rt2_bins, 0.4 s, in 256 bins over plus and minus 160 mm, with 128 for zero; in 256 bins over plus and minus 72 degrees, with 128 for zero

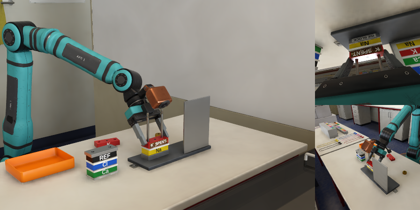R 811 -92 75, 60 -22 -77, 34 94 0, 87. Camera 1418 -1216 521, -45 85 -25, 88 47 0

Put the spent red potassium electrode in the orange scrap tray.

0 128 128 150 128 128 128 77
